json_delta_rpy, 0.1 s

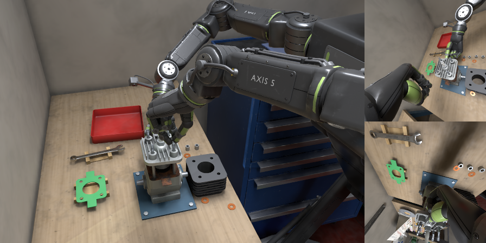R 490 -260 145, 57 82 -1, -6 3 -100, 0, tips -13 30 121, 20 34 78, 6 44 74, -10 40 66, -22 39 59. L 479 -78 280, 0 1 -100, -60 80 0, 0, tips 13 -39 120, 24 -48 125, 5 -50 125, -10 -43 55, -22 -42 50. Base. Camera 666 440 706, -31 -76 -57, -93 38 0

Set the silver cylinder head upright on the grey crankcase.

{"right": {"position": {"x": 0.8, "y": -0.4, "z": 0.2}, "rotation": {"roll": -0.1, "pitch": 0.0, "yaw": -0.6}, "grip": 0.01}, "left": {"thumb": {"thumb_x": 1.0, "thumb_y": -5.4, "thumb_z": -1.9}, "index": {"index_x": -1.0, "index_y": 3.0, "index_z": -1.0}, "middle": {"middle_x": 0.0, "middle_y": 3.1, "middle_z": -1.7}, "ring": {"ring_x": 0.0, "ring_y": 0.1, "ring_z": 1.0}, "little": {"little_x": 0.1, "little_y": 0.1, "little_z": 1.0}}}
